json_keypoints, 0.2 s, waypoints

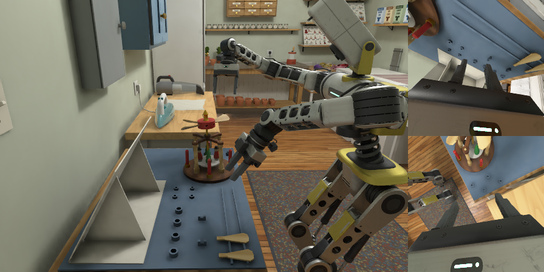R 492 -274 298, 9 33 -94, 97 -26 0, 83. L 505 209 137, 56 -4 -83, -22 96 -19, 41. Base. Camera 601 1005 562, -1 -94 -35, -100 1 0
{"right": {"points": [481.1, -313.7, 410.8, 441.8, -260.7, 298.1, 541.4, -287.2, 298.0]}, "left": {"points": [437.8, 213.4, 236.7, 498.1, 237.8, 131.4, 511.4, 179.8, 143.0]}, "base": [0.0, 0.0, 0.000]}

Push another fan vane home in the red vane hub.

{"right": {"points": [480.7, -313.6, 410.3, 441.2, -259.6, 298.2, 540.5, -286.8, 297.4]}, "left": {"points": [438.7, 262.3, 210.7, 501.6, 289.4, 107.6, 510.7, 229.9, 115.3]}, "base": [-0.3, 0.0, 0.000]}
